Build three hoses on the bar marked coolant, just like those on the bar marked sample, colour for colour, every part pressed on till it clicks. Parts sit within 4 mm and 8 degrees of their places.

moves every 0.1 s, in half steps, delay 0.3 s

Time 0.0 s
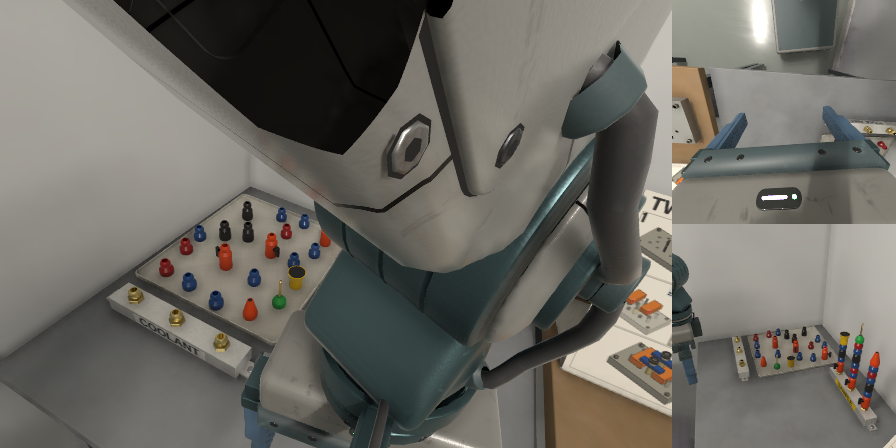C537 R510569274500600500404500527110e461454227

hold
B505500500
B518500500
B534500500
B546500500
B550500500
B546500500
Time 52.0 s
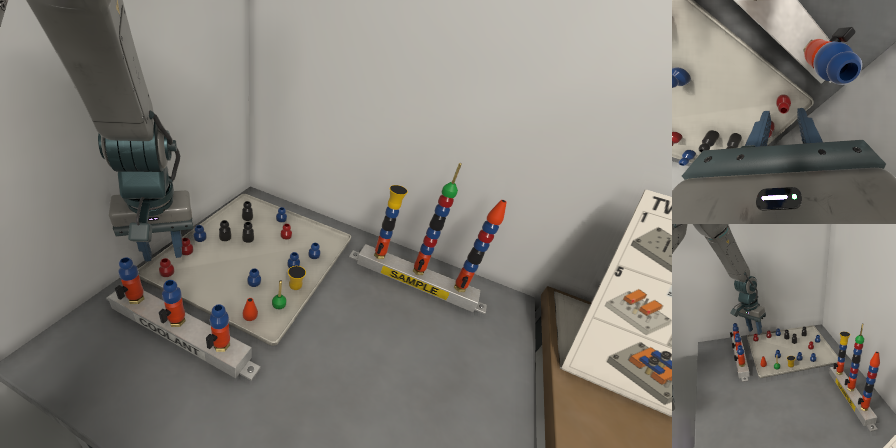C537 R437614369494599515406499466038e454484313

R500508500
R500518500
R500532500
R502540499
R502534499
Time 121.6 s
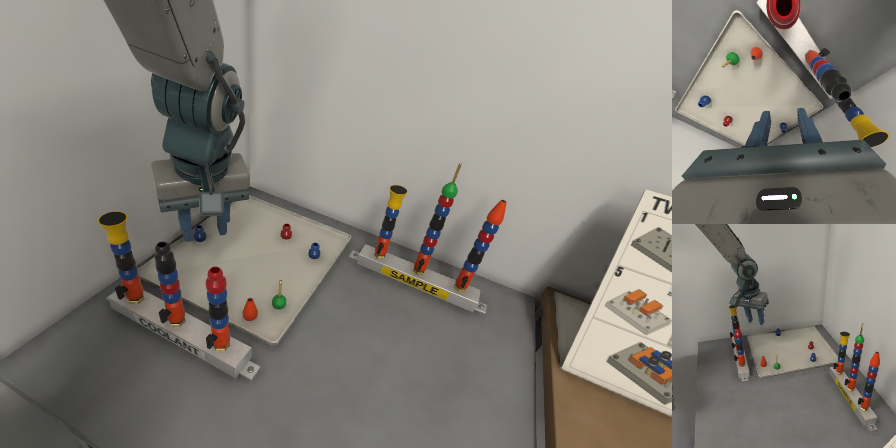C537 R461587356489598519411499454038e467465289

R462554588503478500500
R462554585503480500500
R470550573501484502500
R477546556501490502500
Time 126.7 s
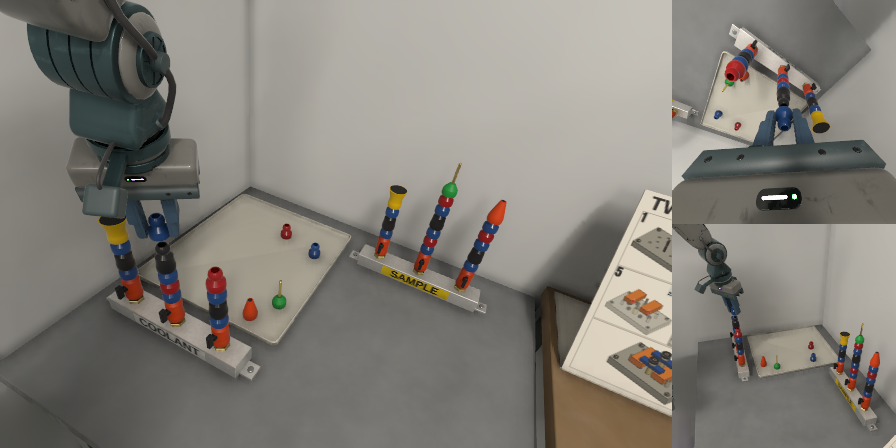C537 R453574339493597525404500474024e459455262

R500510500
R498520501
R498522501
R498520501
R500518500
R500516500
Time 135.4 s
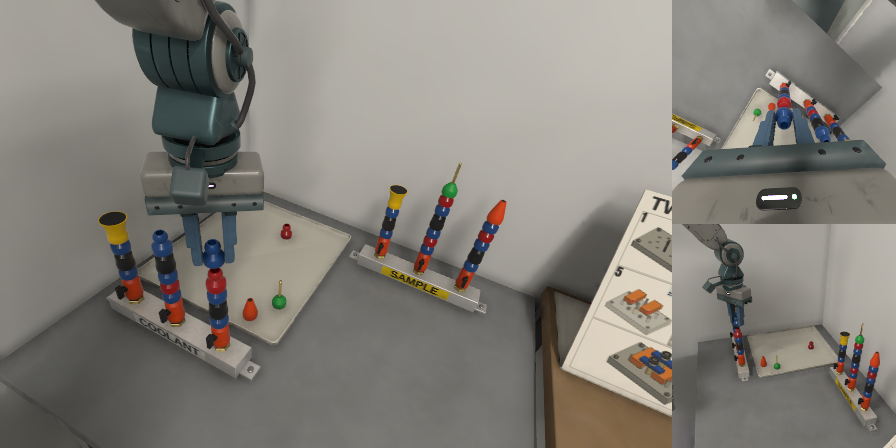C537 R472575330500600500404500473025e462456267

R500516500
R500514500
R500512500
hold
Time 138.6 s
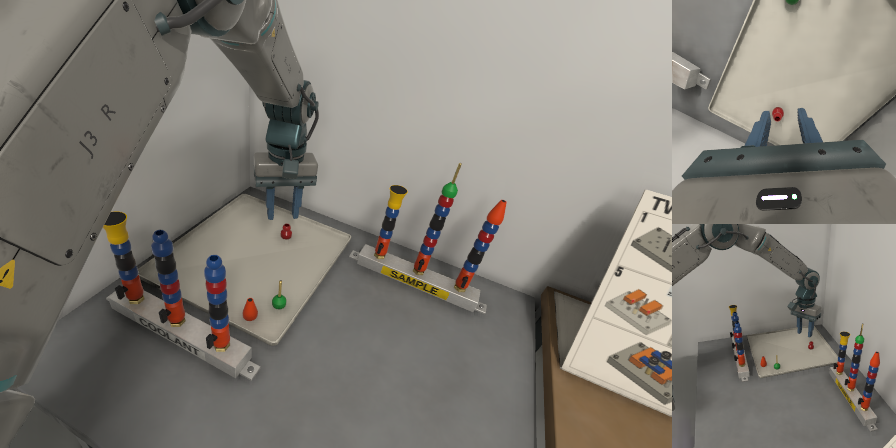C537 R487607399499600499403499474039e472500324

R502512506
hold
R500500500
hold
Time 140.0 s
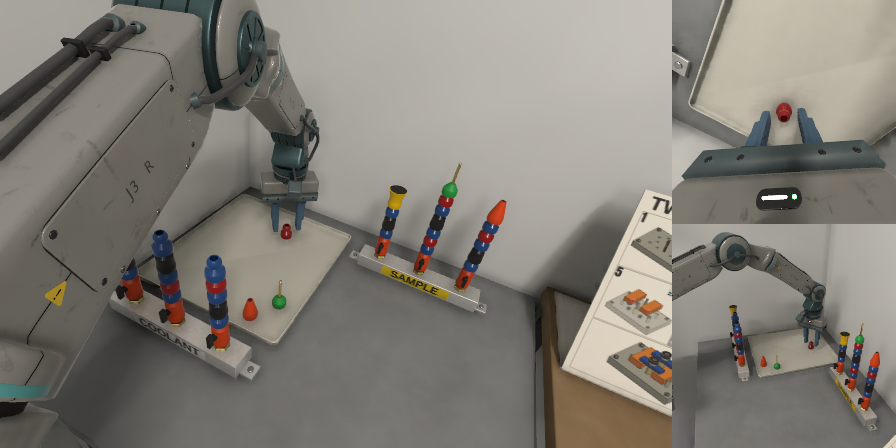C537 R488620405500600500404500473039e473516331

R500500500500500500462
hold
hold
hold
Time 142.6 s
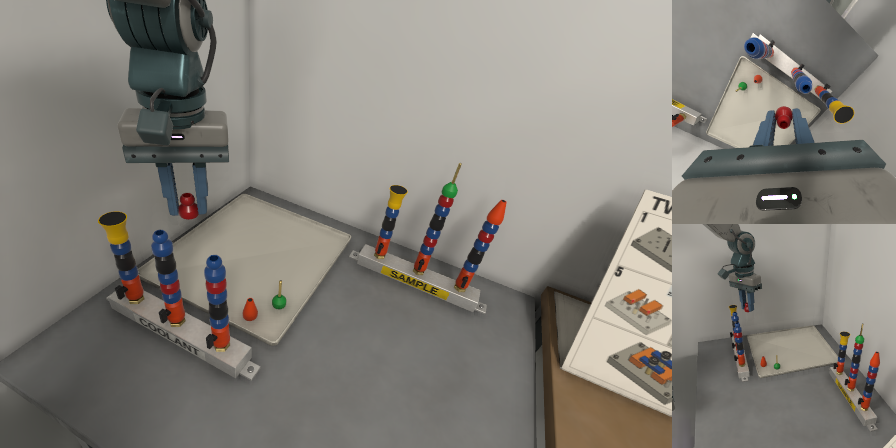C537 R458571347500600501403500474024e457460279

R494506490
hold
hold
hold
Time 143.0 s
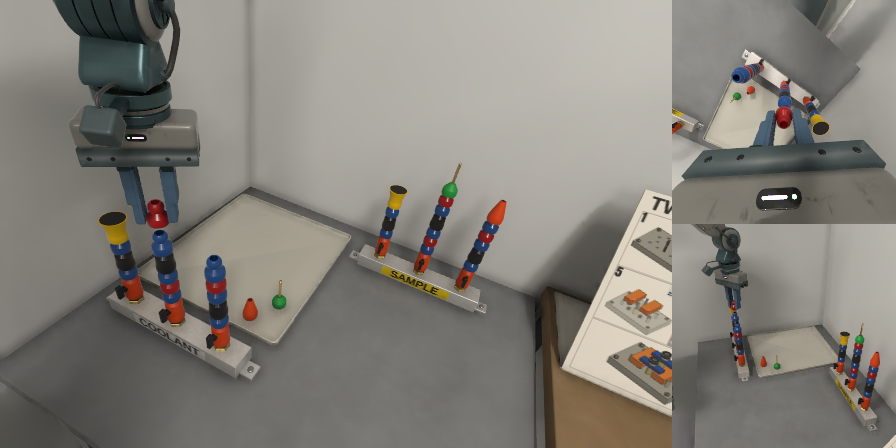C537 R453569339500600500403500474024e456457269

hold
R500510500
R500520500
R501522502
R501520502
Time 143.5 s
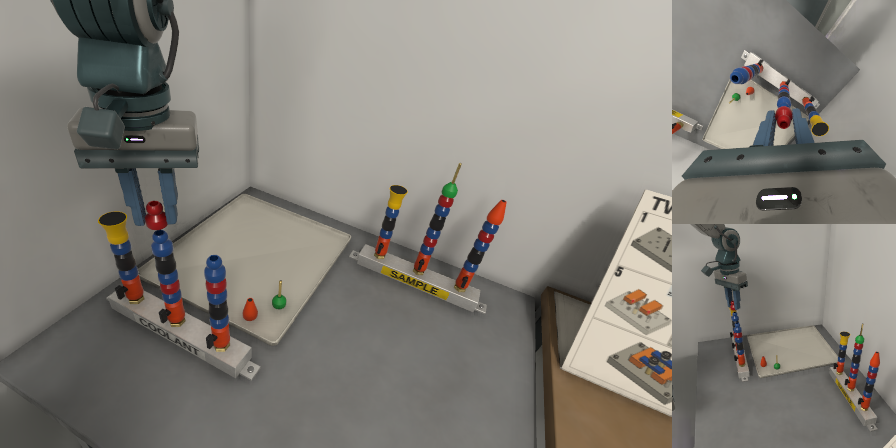C537 R453570339500600500403500474024e456457269

R500518500
R500516500
R500514500
R500512500
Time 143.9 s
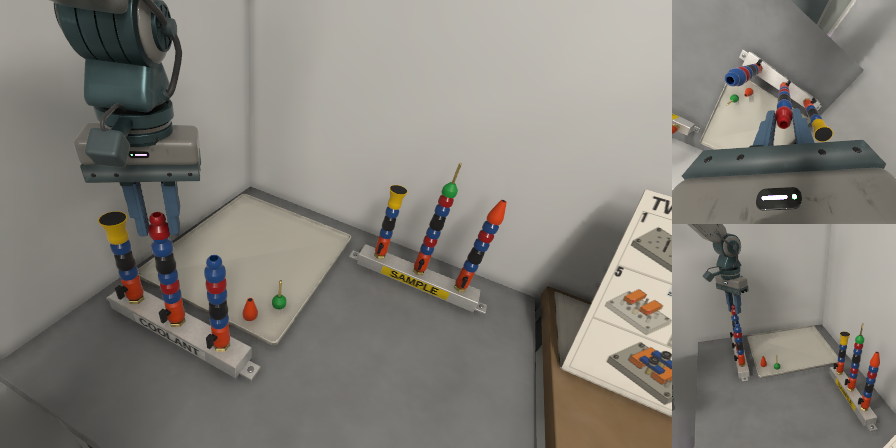C537 R453574339500600500403500474024e456458272

hold
R500510500500500500500
R502510499
hold
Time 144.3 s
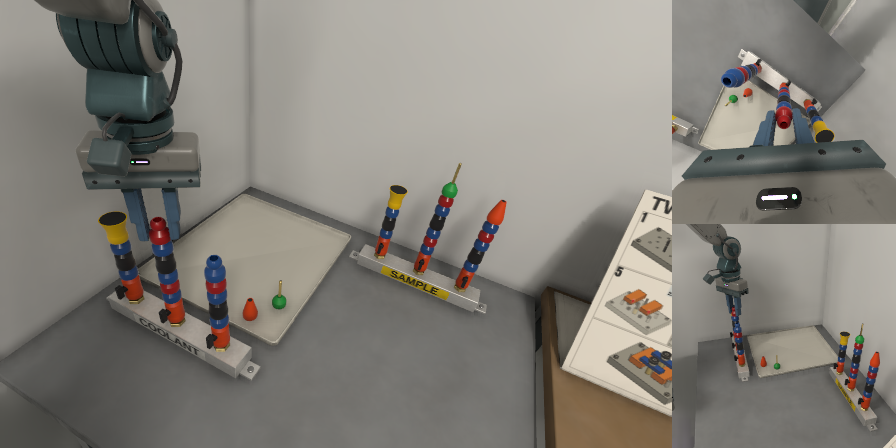C537 R453576339500600500403500474024e456458274

hold
R500506500499500498514
R500500500
hold
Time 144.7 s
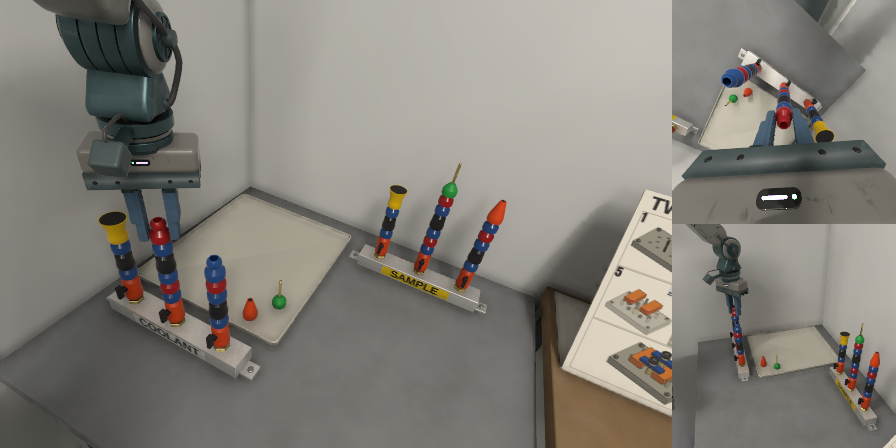C537 R453576339500600501404500474024e456458274

hold
hold
hold
hold
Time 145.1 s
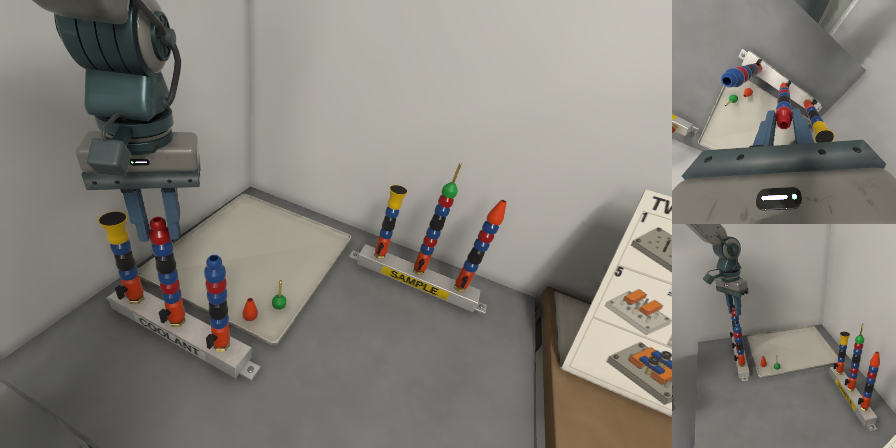C537 R453576339500600500404500473024e456458274

R500496500
R500486500
R500472500
R501454502
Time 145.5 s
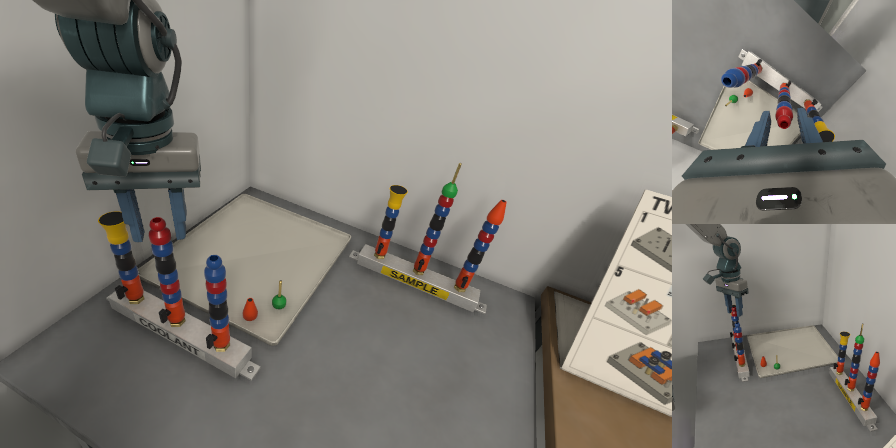C537 R453576339500600500404500474038e456458274

R507444502
R528462511
R551492522
R572522535
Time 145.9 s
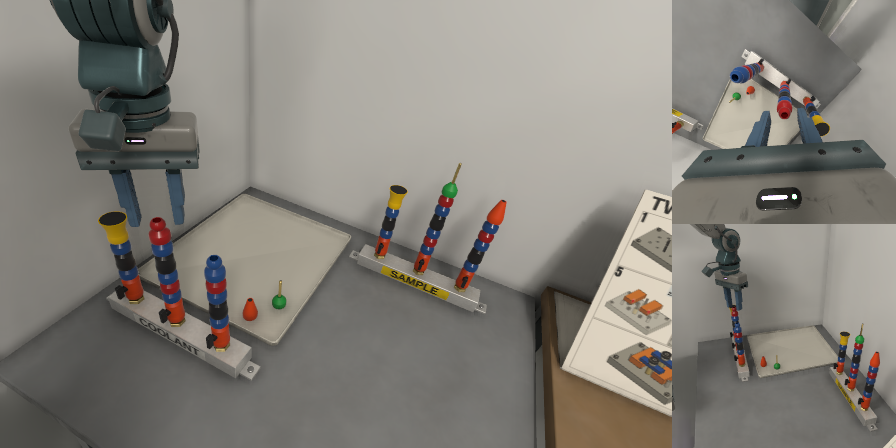C537 R453568339500600500404500474038e456457270

R585542541
R589552542
R588558541
R582566538
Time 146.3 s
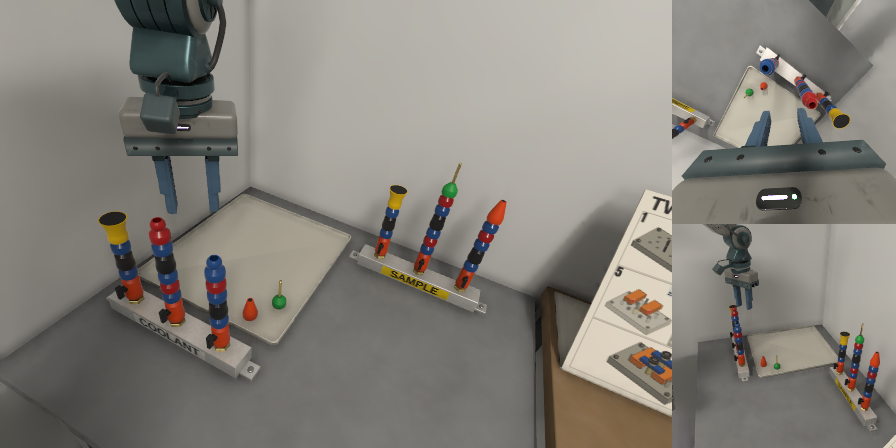C537 R465568345500600500404500474038e458458272

R575574536
R557588527
R538596517
R518592508
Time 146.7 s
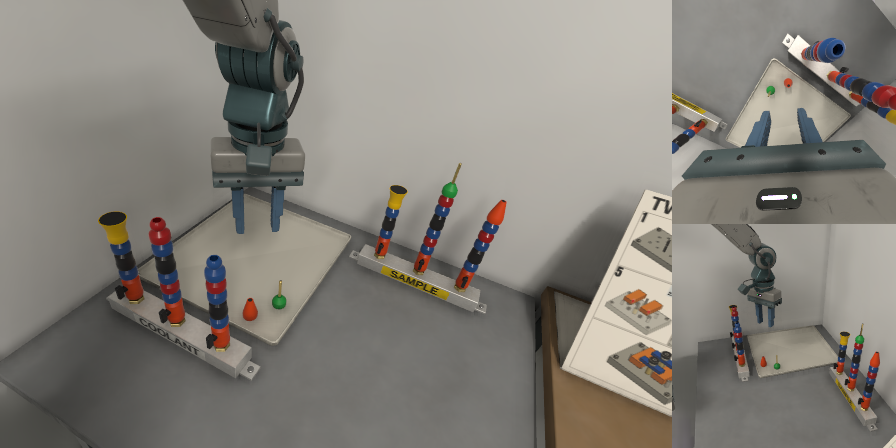C537 R483582353500600500404500474038e465464287

R505578503
R500554500
R499532498
R499514498
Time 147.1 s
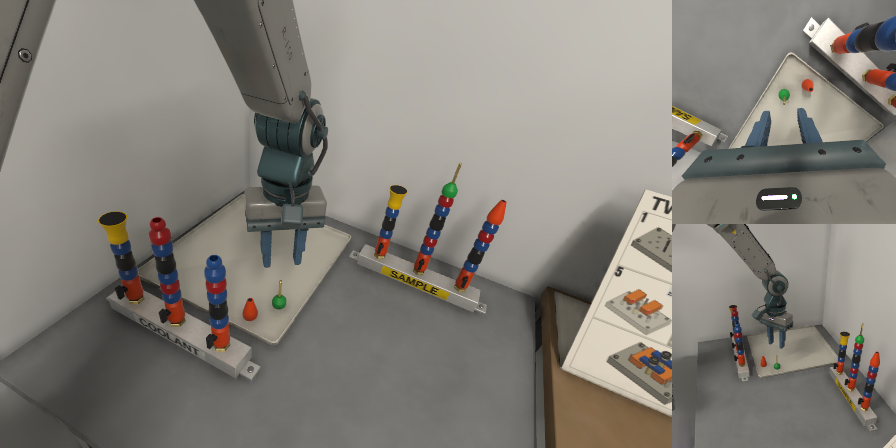C537 R491601357500600500404500474038e472475302

hold
R500500500
hold
hold
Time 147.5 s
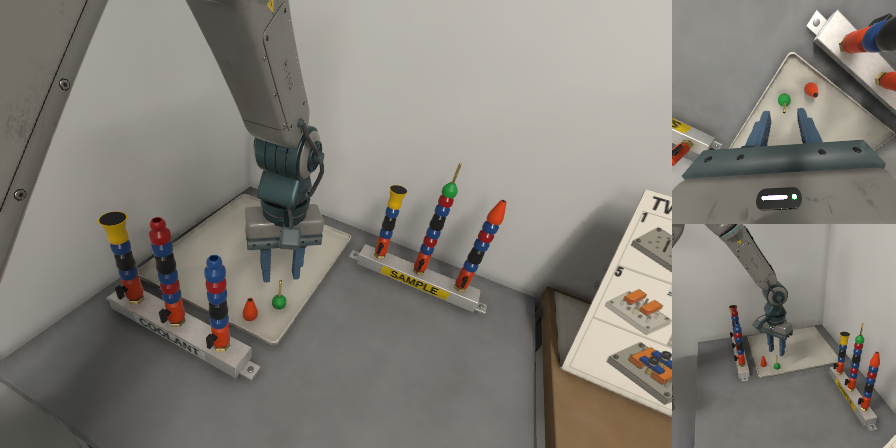C537 R491608357500600500403500474038e473479306

R500508500
R498520501
R498540501
R499554498
R500556500
R500550500
R500536500
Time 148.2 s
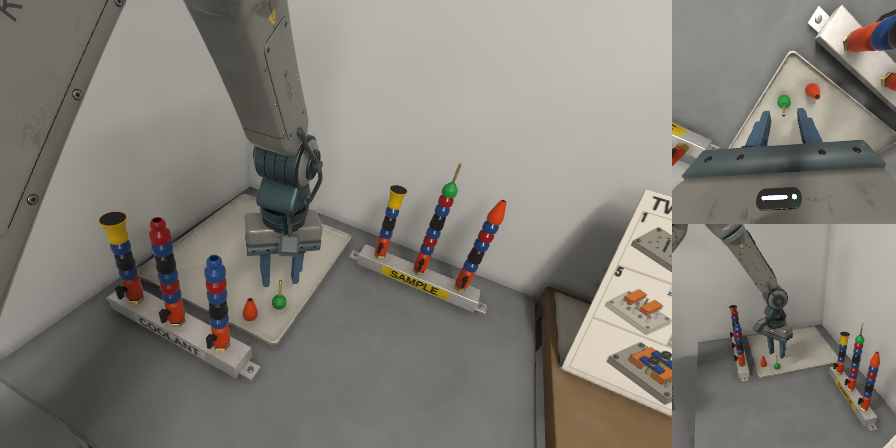C537 R490612357500600500403500474038e474482309

R500522500
R500510500
hold
hold
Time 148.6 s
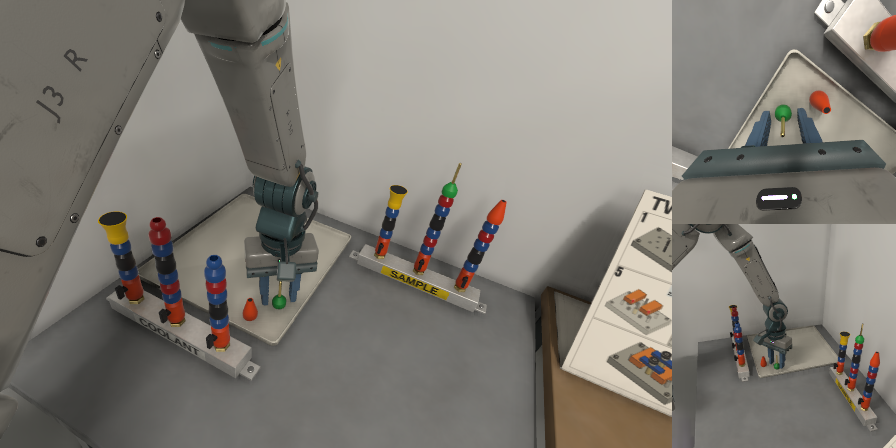C537 R490623357500600500403500474038e476488315

R502500499500500500462
hold
hold
hold
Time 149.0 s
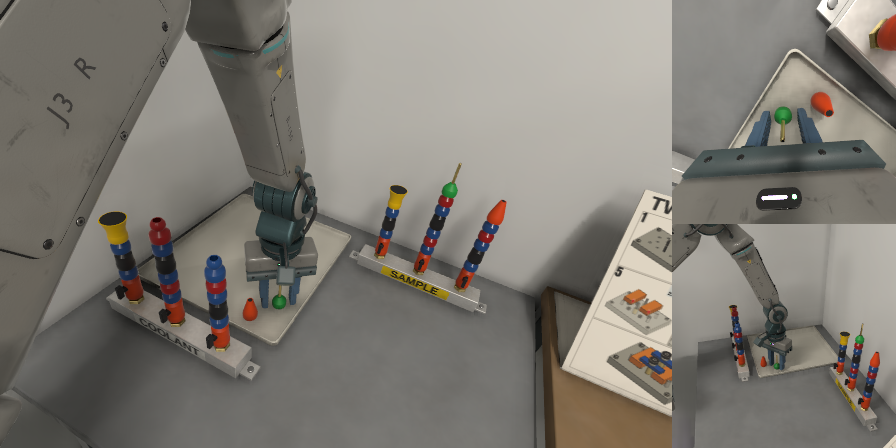C537 R490624357500600500403500474038e476489315

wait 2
R500486500e490492495
R500468500
R497442500
R493420498
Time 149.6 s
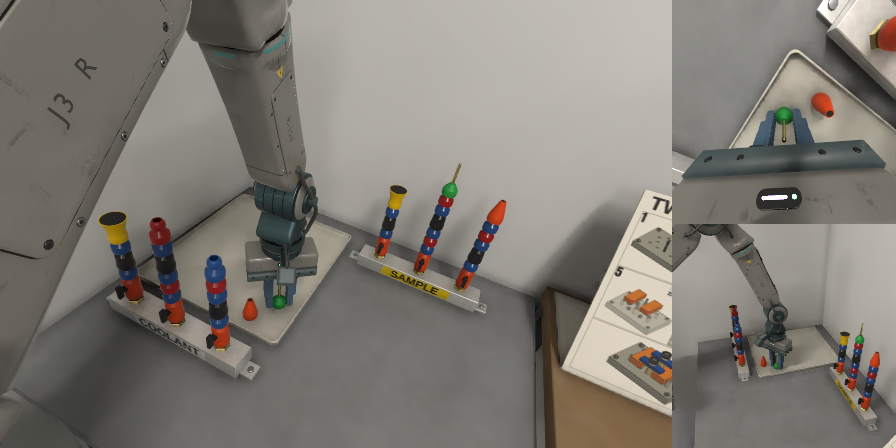C537 R490624357500600500403500474024e476489315

R482404492
R467400483
R455402478
R445408473
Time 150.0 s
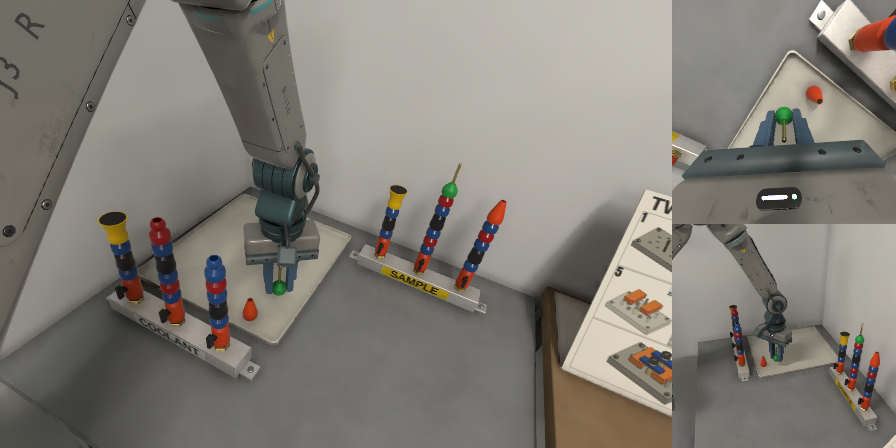C537 R490615357500600501403500474024e473482309

R441412471498500501500
R437414470
R436416468
R434416469
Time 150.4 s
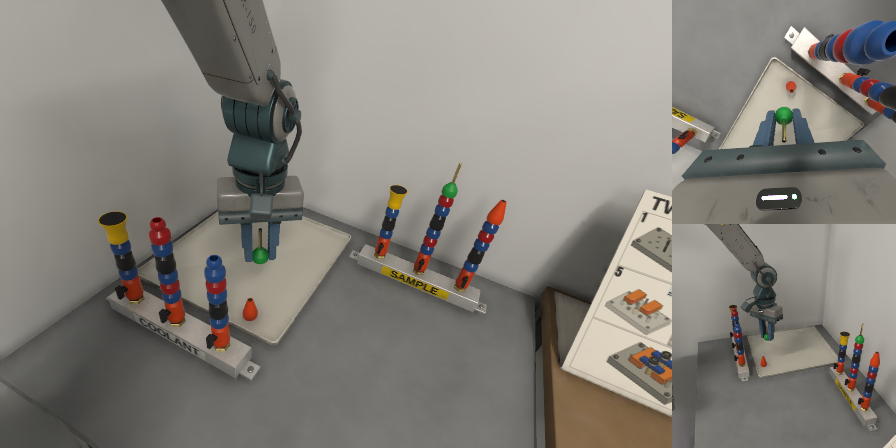C537 R481592352500600501404500474024e465468294

R434422469
R436432471
R443454473
R454478477
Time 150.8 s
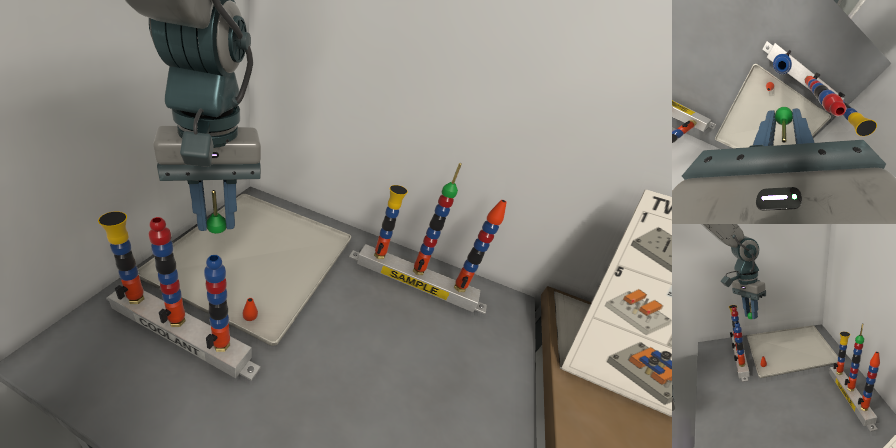C537 R467573345500600501404500474024e459459277

R471502485
R486516496
R496514501
R500506500
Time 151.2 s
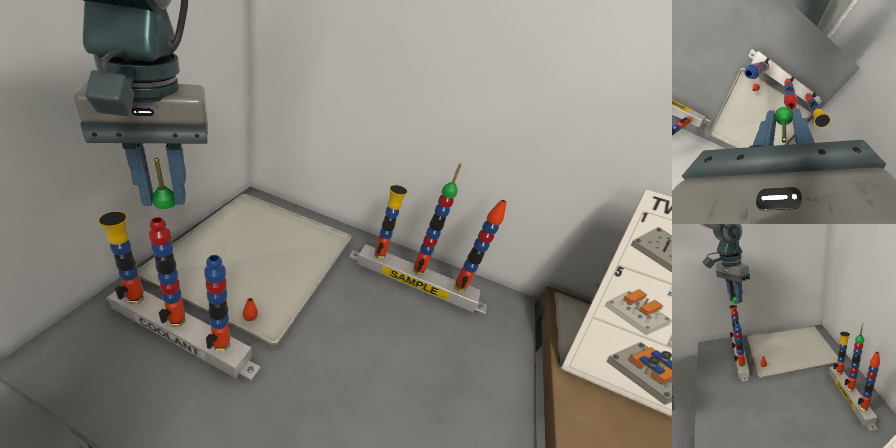C537 R455562339500600500404500474024e457456265

hold
hold
hold
R501510502
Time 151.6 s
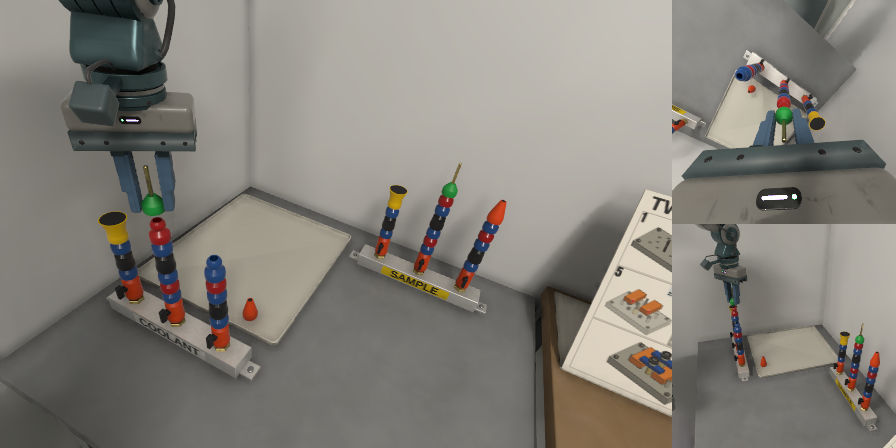C537 R453565339500600500404500474024e456456266

R501520502
R501522502
R500520500
R500518500
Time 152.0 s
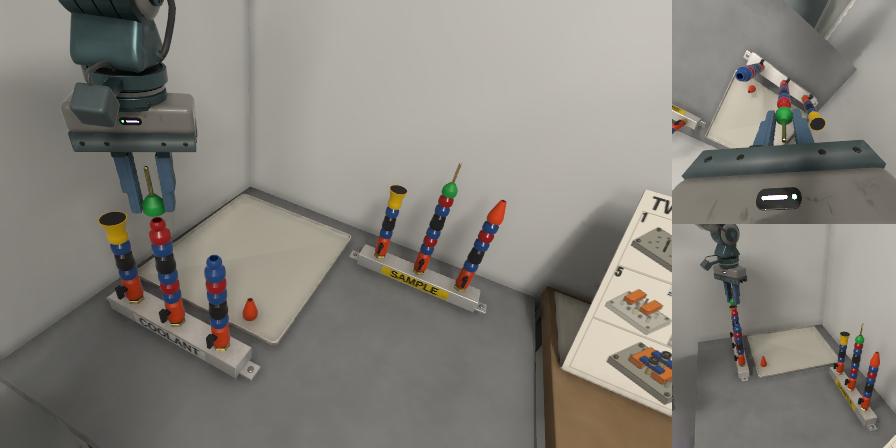C537 R453566339500600500404500474024e456456267

R500516500
R500514500
R500510500
R500510500
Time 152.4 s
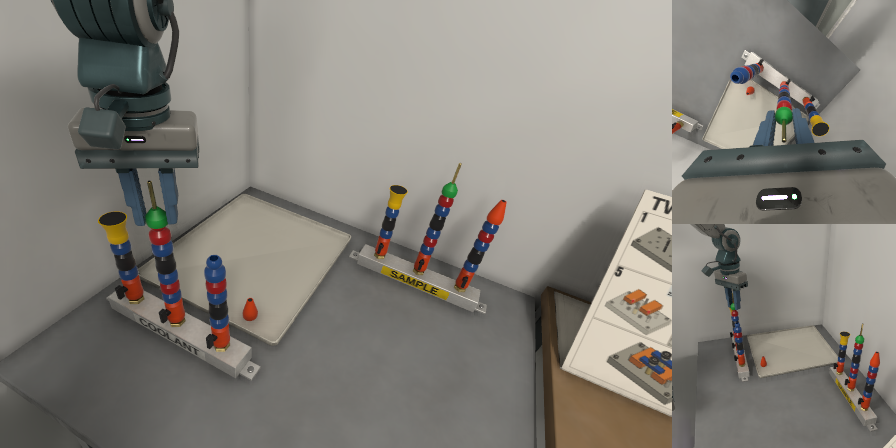C537 R453570339500600500404500474024e456457270

hold
hold
R500504500500500500515
R501502502500500500514
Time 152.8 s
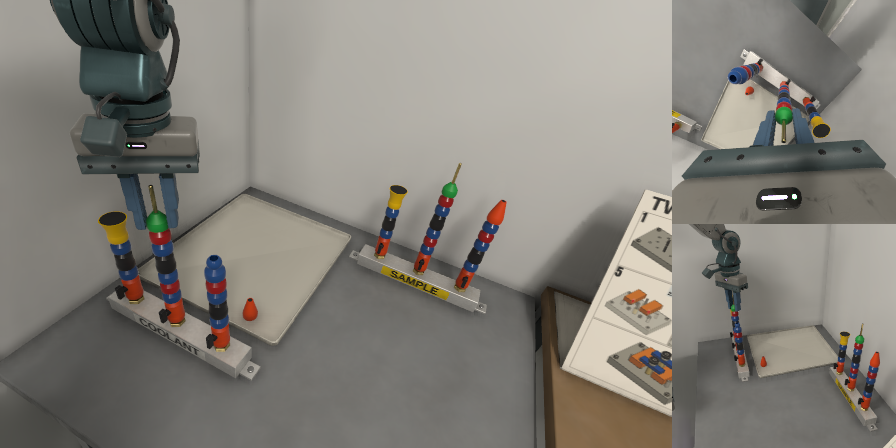C537 R453571339500600500404500474024e456457271

R501498502
R500494500
R500486500
R500472500
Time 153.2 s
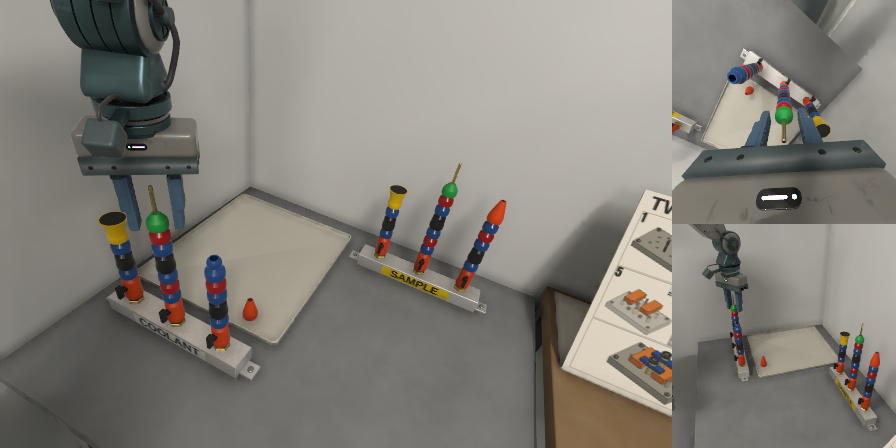C537 R453572339500600500403500474038e456457271

R500444500
R500422500
R503416500
R510426502
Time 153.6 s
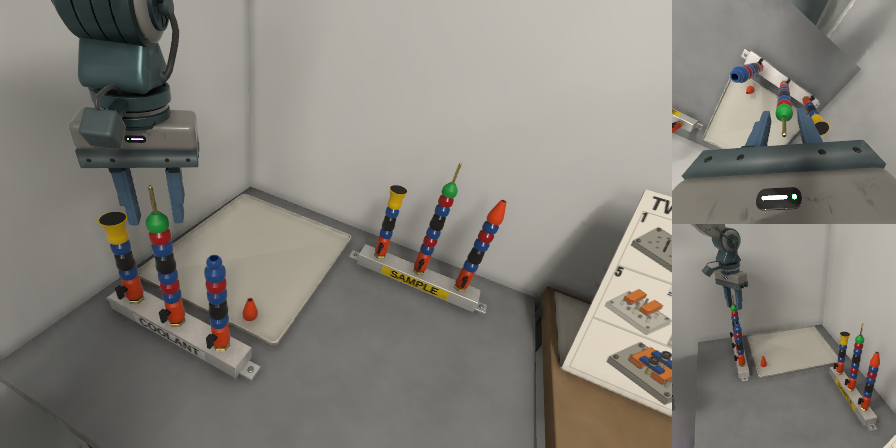C537 R453569339500600500403500474038e456457269

R526458509496496498500
R543492516493492498500
R558532524487488498500
R569558528486484496500
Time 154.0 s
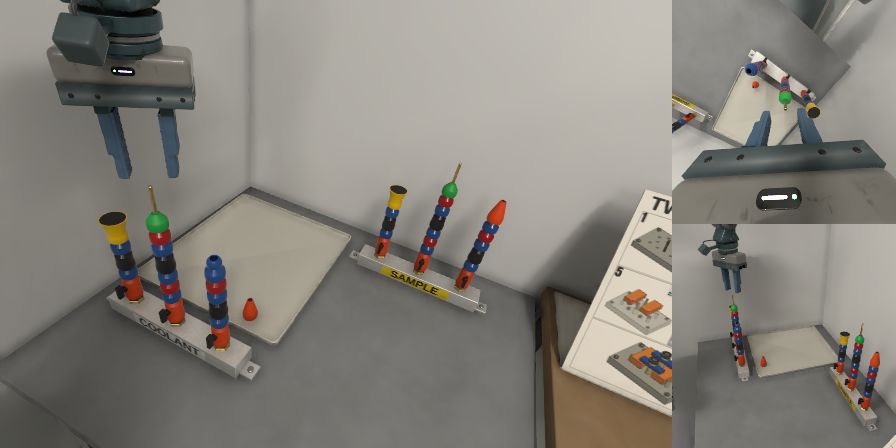C537 R454552339500600501404500474038e457455260

R570576527486482493500
R568584524488484495495
R557592520492488497500
R544598518495492497500
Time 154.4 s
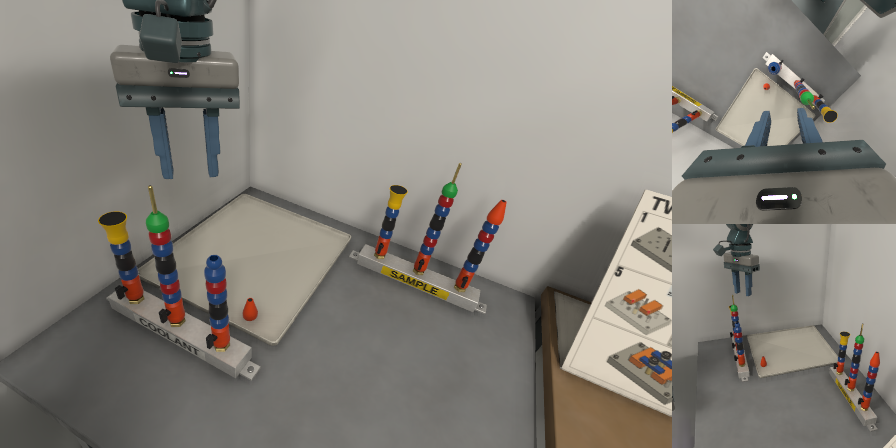C537 R463554343502600494406500467038e458457271

R526602509e502538570
R512606505
R503608500
R500606500
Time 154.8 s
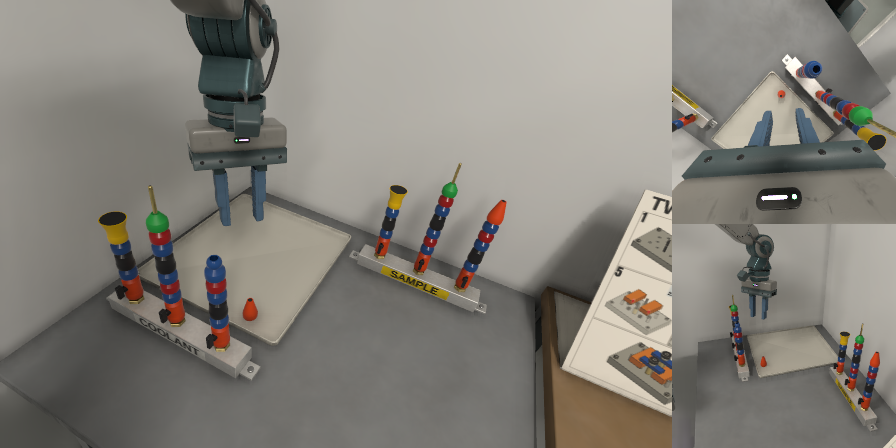C537 R477573348506599486410499457033e461465288

R500592500
R500576500
R499552498
R500532500
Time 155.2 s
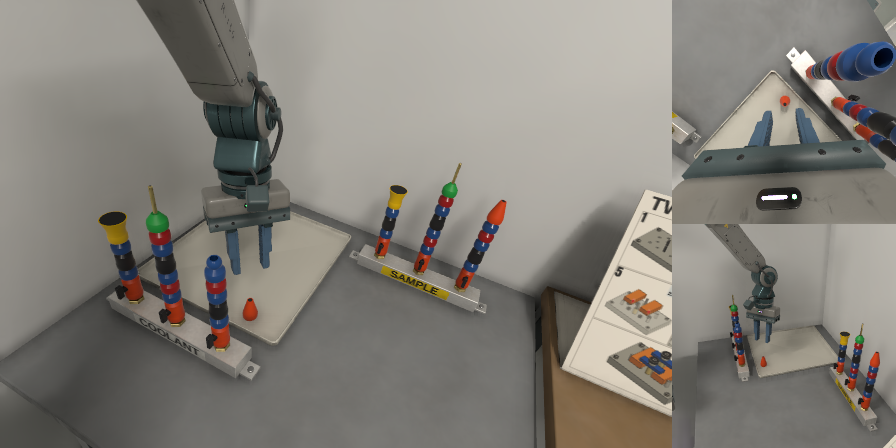C537 R479599349506599485410499457033e462474303

R500514500
hold
hold
hold
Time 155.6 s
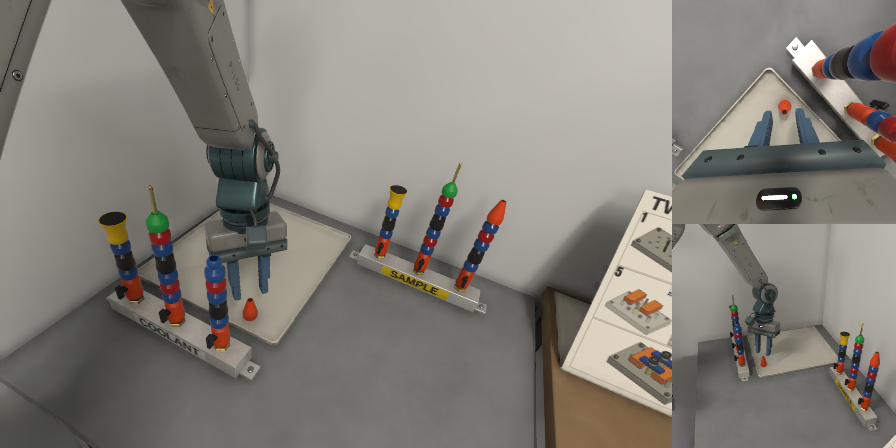C537 R479612349506599486410500457033e463481310

hold
R500510500
R499522498
R499538498
R500548497
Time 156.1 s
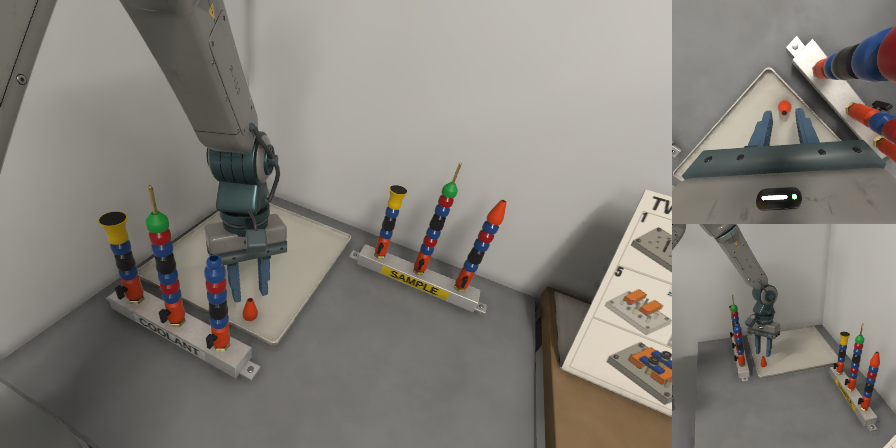C537 R479612349506599486410500457033e463481310

R500540500
R500524500
R500510500
R500504500
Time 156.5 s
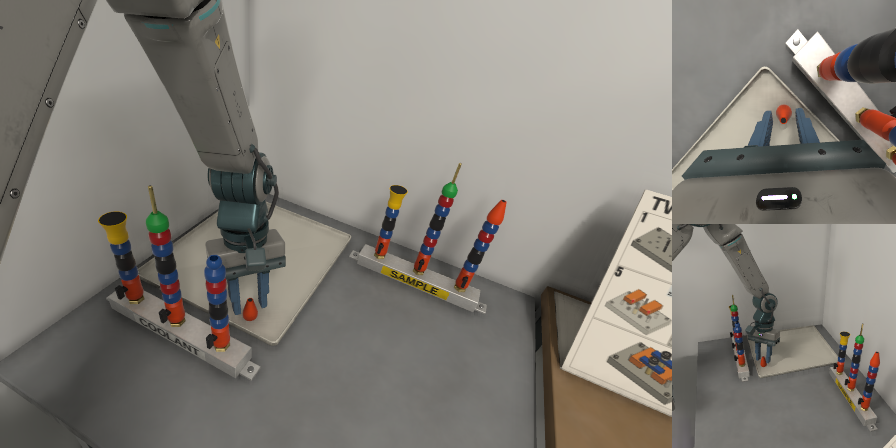C537 R479621349506599486410500457033e464486315

hold
R500500500500500500467
hold
hold
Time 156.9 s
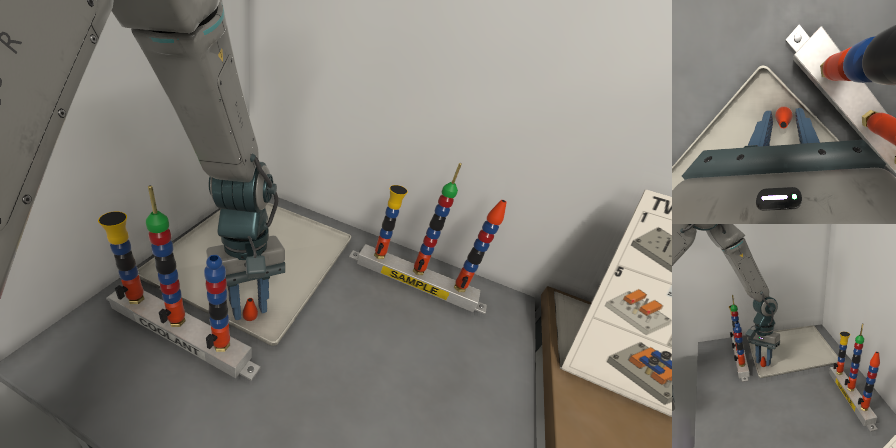C537 R479623349506599486410500457033e464488317

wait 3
R500486500
R500470500
R500444500
R500422500
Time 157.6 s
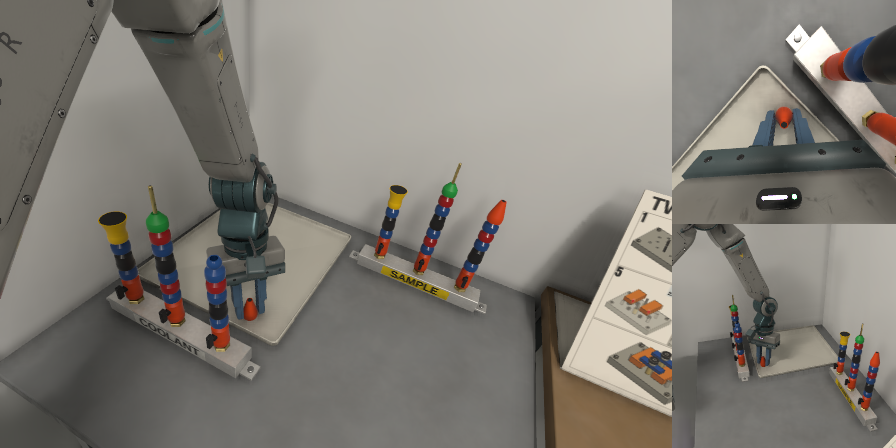C537 R479623349506599486410500457025e464488317

R499404498
R500396497
R502392499
R499392498
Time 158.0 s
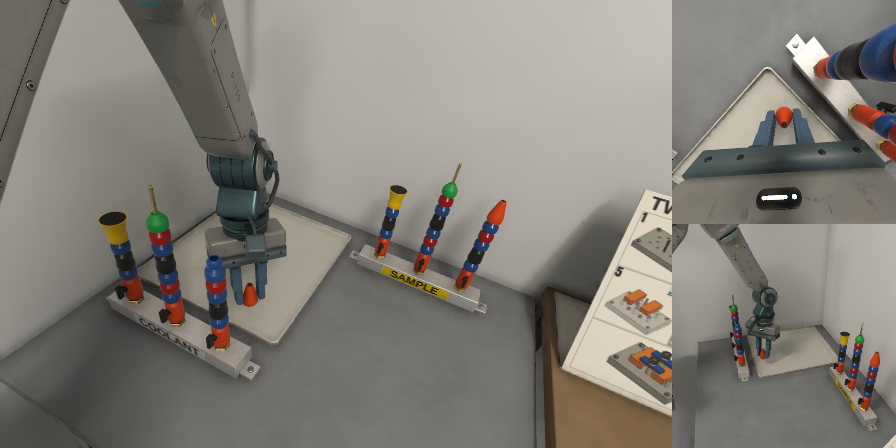C537 R479614349506599486410500457025e463481310

R497398490499502498500
R493406477500506500500
R484420453500514500500
R476434431500520500500
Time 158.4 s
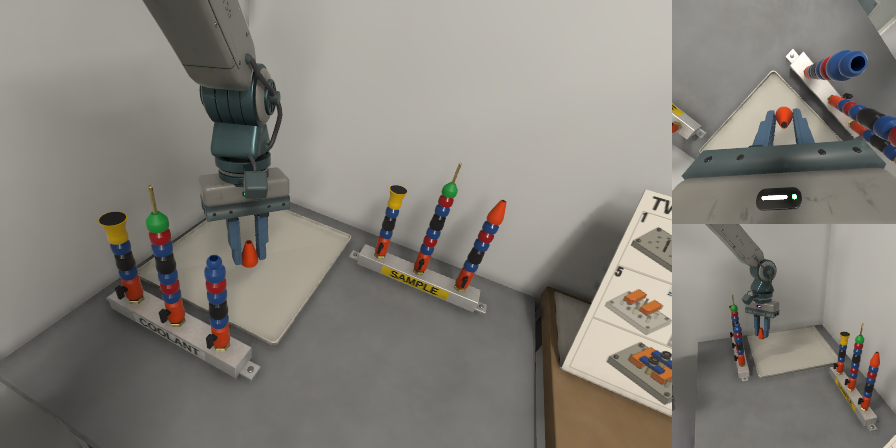C537 R479589349506599486410500457025e462469296

R473454428498522501500
R478472437498518501500
R487494461497510500500
R493510480
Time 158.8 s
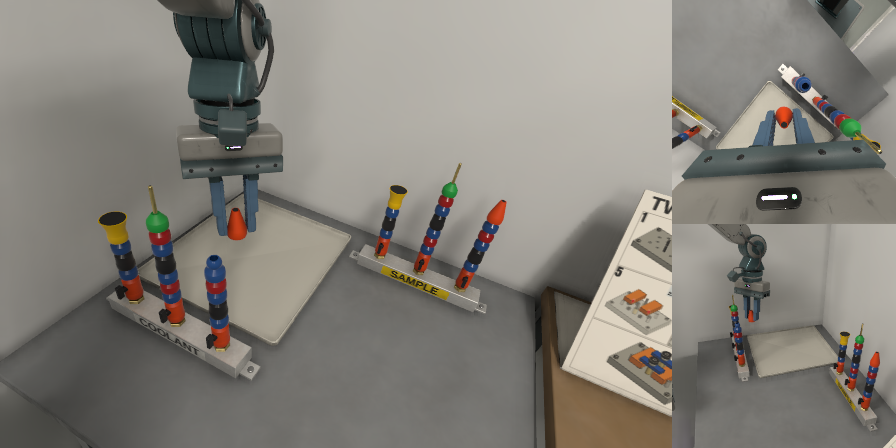C537 R476573342506599486407501463025e460460278

R496510493500502500500
hold
hold
hold
